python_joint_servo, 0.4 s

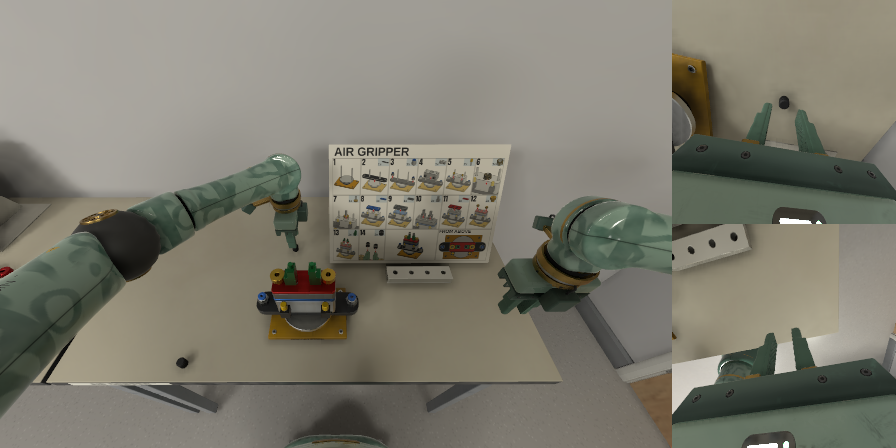R joints 89 75 -102 130 104 -92 83, 339 -321 142, 0 0 -100, 1 -100 0, 23. L joints 72 13 -80 55 97 -97 -18, 569 112 55, 1 0 -100, 100 0 1, 34. Torso joints 378. Base. Head 0 48. Camera 131 0 593, 67 0 -74, 0 -100 0
right.servo_j([1.548, 1.316, -1.776, 2.263, 1.822, -1.610, 1.448])
right.gripper.move(0.023)
left.servo_j([1.252, 0.224, -1.390, 0.969, 1.702, -1.685, -0.322])
left.gripper.move(0.034)
torso.move(0.378)
base.move(0.000, 0.000, 0.000)
head.move(-0.001, 0.837)

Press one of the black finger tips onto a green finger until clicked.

left.servo_j([1.233, 0.208, -1.390, 0.932, 1.676, -1.653, -0.352])
